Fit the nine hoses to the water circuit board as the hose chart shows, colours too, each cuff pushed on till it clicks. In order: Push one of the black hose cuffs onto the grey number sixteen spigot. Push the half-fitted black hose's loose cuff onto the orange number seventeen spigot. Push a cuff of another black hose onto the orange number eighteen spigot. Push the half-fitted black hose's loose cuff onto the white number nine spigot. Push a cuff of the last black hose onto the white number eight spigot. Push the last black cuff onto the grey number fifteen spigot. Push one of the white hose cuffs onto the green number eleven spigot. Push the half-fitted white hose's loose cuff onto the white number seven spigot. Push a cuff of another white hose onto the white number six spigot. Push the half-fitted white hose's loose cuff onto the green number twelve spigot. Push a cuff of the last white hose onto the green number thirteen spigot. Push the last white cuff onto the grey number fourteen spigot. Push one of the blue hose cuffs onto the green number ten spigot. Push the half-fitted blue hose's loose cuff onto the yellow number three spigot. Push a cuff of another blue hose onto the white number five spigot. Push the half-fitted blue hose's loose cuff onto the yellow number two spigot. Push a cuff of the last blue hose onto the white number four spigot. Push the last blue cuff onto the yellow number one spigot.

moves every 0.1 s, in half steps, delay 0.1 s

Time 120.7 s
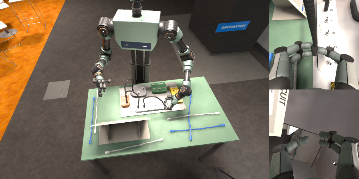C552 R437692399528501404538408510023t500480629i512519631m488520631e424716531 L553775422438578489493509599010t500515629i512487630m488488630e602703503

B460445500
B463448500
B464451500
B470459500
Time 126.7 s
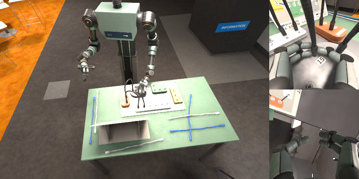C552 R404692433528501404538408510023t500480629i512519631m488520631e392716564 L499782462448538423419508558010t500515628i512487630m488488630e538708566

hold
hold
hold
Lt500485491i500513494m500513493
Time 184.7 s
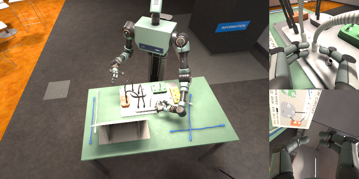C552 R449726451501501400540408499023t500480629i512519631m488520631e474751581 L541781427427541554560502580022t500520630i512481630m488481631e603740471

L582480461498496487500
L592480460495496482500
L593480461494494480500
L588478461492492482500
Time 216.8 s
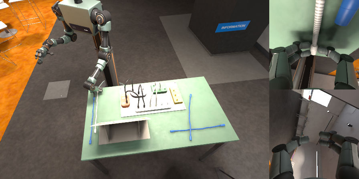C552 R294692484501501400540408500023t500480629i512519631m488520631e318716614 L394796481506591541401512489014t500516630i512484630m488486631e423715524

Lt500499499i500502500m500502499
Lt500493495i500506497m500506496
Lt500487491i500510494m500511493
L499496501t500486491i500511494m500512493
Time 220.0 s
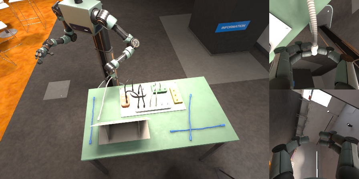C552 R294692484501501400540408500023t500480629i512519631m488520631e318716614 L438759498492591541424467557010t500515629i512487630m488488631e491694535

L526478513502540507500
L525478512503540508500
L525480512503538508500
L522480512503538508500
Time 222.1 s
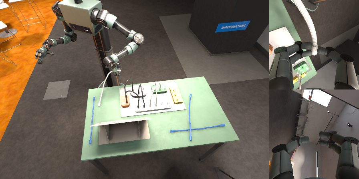C552 R294692484501501400540408499023t500480629i512519631m488520631e318716614 L454746504522587545514452587010t500515629i512487630m488488631e500681529

hold
hold
hold
B500503504
B501513514
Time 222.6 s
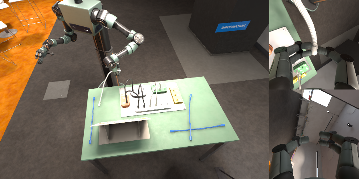C552 R294692484501501400540408499023t500480629i512519631m488520631e318716614 L454746504522587545514452587010t500515629i512487630m488488631e500681529

B501528530
L507502498 B502543545
B502554557
B502561564
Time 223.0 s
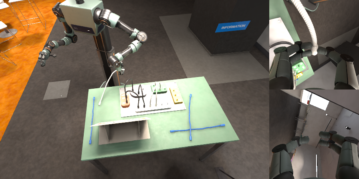C552 R308692474509501400539408503023t500480629i512519631m488520631e325716604 L467745506519587546507452588010t500515629i512487630m488488631e513681533

B501564568
B500563568
B500557562
B501550554
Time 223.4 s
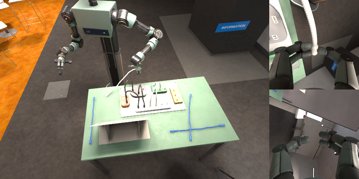C552 R358692449527501404539408510023t500480629i512519631m488520631e346716582 L507746510509587549491452587010t500515629i512487630m488488631e544680547

B501538542
B501524526
B500509511
hold
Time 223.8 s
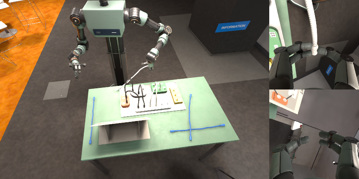C552 R390692440539501408537408514023t500480629i512519631m488520631e362716569 L530746519503587550481452585010t500515629i512487630m488488631e563681560

hold
hold
hold
hold
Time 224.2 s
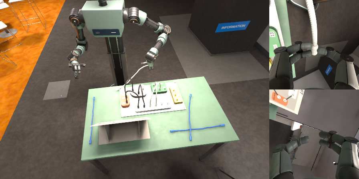C552 R387692440539501408537408515023t500480629i512519631m488520631e362716569 L528745519504587549480452586010t500515629i512487630m488488631e562681560

hold
hold
hold
hold
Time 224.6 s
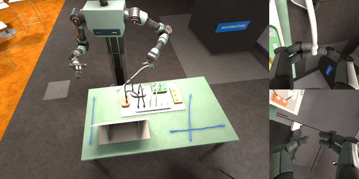C552 R390692440539501408537408515023t500480629i512519631m488520631e362716569 L530746519503587550480452585010t500515629i512487630m488488631e563681560

hold
hold
hold
L503502494499504507500
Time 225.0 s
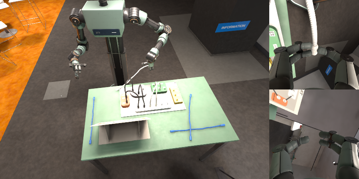C552 R389692440539501408537408515023t500480629i512519631m488520631e362716569 L529746519504587550480452585010t500515629i512487630m488488631e563681560

L505506486499508516500
L508508477498510523500
L509512473497512527500
L512514470495514528500
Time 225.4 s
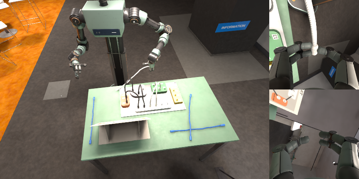C552 R389692440539501408537408515023t500480629i512519631m488520631e362716569 L530747516498587549489451586010t500515629i512487630m488488631e564679558

L511516467493514531500
L510518466491514533500
L510518466490512534500
L510518468489510536500
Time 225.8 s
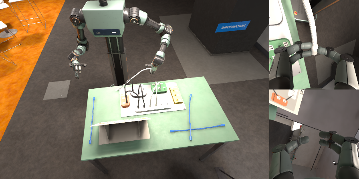C552 R389692440539501408537408515023t500480629i512519631m488520631e362716569 L533751509483587547508454588010t500515629i512487630m488488631e564679555

L510518468487508534500
L509520470484504535500
L507520471483500533500
L507520474481496532500
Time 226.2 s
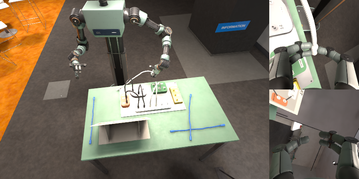C552 R389692440539501408537408515023t500480629i512519631m488520631e362716569 L534755502464584541523465591010t500515629i512487630m488488631e563681553

L505518477481492532500
L505516480480488531500
L506516481480482528500
L506514484483478525500
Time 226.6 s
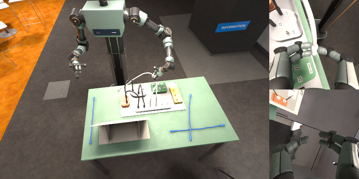C552 R389692440539501408537408515023t500480629i512519631m488520631e362716569 L535759496444577529525483595010t500515629i512487630m488488631e562682553

L504514487484476523500
L502512489485474522500
L501512490485470519500
L501512490487468518500
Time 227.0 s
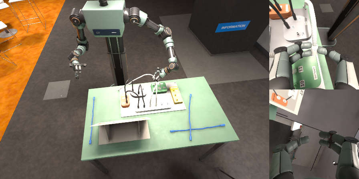C552 R389692440539501408537408515023t500480629i512519631m488520631e362716569 L536762492428569510510497599010t500515629i512487630m488488631e562683554

L501512493488468519500
L500510494489466517500
L500510494491466516500
L500510494492466514500
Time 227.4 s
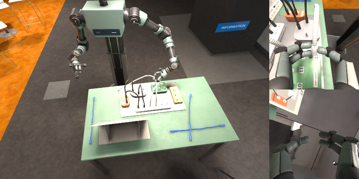C552 R389692440539501408537408515023t500480629i512519631m488520631e362716569 L536764490420559487487505599010t500515629i512487630m488488631e561683558

L500510494492464514500
L498508496493464513500
L498508496495466514500
L498510496495466514500m500511493
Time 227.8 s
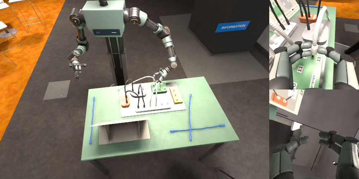C552 R389692440539501408537408515023t500480629i512519631m488520631e362716569 L537766488421549464463507592010t500515629i512487630m488488631e559685563

L498510496496464513500
L499510499499468513500
L500506497498472511500
L499506499498478509500
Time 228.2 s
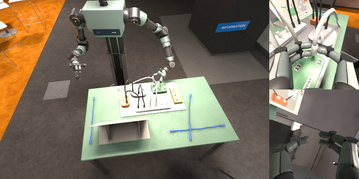C552 R389692440539501408537408515023t500480629i512519631m488520631e362716569 L537769486427541445441504581010t500515629i512487630m488488631e556687568

L499504499499482507500
hold
hold
hold
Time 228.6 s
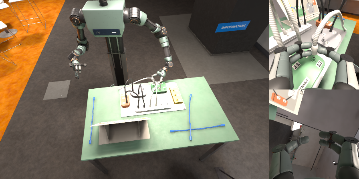C552 R389692440539501408537408515023t500480629i512519631m488520631e362716569 L537770485433537436432502573010t500515629i512487630m488488631e554689571

hold
hold
hold
hold
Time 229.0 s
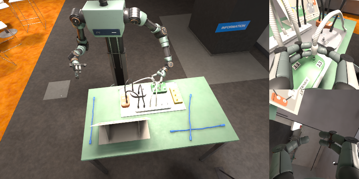C552 R389692440539501408537408515023t500480629i512519631m488520631e362716569 L537770485433537436432502573010t500515629i512487630m488488631e554689571

hold
hold
hold
hold
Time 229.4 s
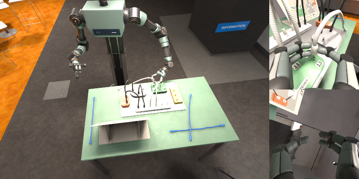C552 R389692440539501408537408515023t500480629i512519631m488520631e362716569 L537770485433537436432502573010t500515629i512487630m488488631e554689571

hold
hold
hold
hold
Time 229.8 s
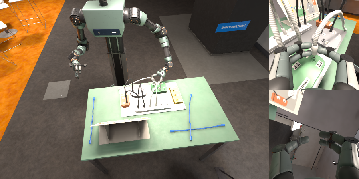C552 R389692440539501408537408515023t500480629i512519631m488520631e362716569 L537770485433537436432502573010t500515629i512487630m488488631e554689571

hold
hold
L499516501499500501500
L499532504
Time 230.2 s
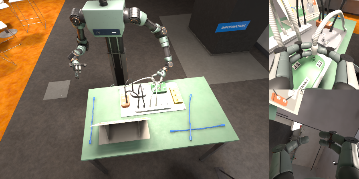C552 R389692440539501408537408515023t500480629i512519631m488520631e362716569 L537770485433537436432502573010t500515629i512487630m488488631e554689571

L497532503
L497522500
L497514500
L499512501
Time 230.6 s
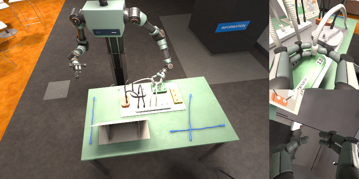C552 R389692440539501408537408515023t500480629i512519631m488520631e362716569 L537776485432536436432502573010t500515629i512487630m488488631e550695568

L500512503
L499514501
L500520503t500489494i500508496m500512493
L497522503t500488493i500509495m500513492
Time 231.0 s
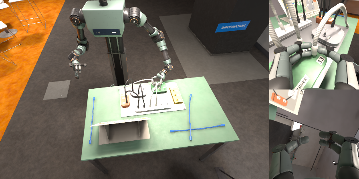C552 R389692440539501408537408515023t500480629i512519631m488520631e362716569 L537778485432536436432502573011t500515629i512487630m488487630e548697566

L497524503t500486492i500511494m500514491
L497526503m500515491
hold
L499516504t500485491i500511494m500513494
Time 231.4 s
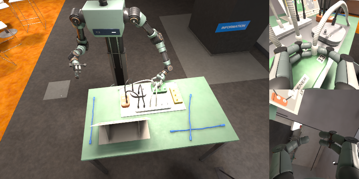C552 R389692440539501408537408515023t500480629i512519631m488520631e362716569 L537781485432535436432502573010t500515629i512487630m488487630e545700563

L499510504
L499502504
L499498504
L497494503
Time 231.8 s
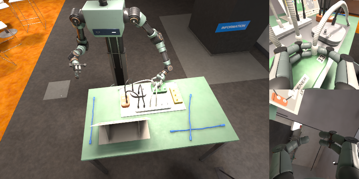C552 R389692440539501408537408515023t500480629i512519631m488520631e362716569 L537781485432536436432502573010t500515629i512487629m488487630e546699563

L497494503
Lt500487491i500510495
Lt500486491i500511495
Lt500485490i500512494m500514492
Lt500489493i500509496m500511494
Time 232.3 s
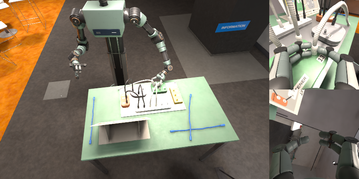C552 R389692440539501408537408515023t500480629i512519631m488520631e362716569 L537781485432536436432502573010t500515629i512487630m488487631e546699564

Lt500496498i500503499m500504498
Lt500501500i500499500m500499500
Lt500502500i500498500m500498500
Lt500504500i500497500m500496500
Lt500505500i500496499m500495500
L499498501i500495500m500495500
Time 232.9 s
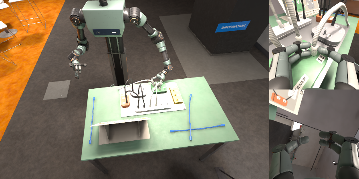C552 R389692440539501408537408515023t500480629i512519631m488520631e362716569 L537780485432536436432502573016t500518630i512484630m488485631e546698565

Li500497500
hold
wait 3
L500498503
L507494510
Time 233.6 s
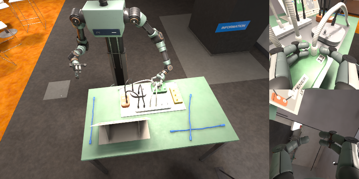C552 R389692440539501408537408515023t500480629i512519631m488520631e362716569 L537780485432536436432502573023t500521630i512481630m488480631e547698565

L518490519
L528484531
L531480540497502500500
L521480539491510495500
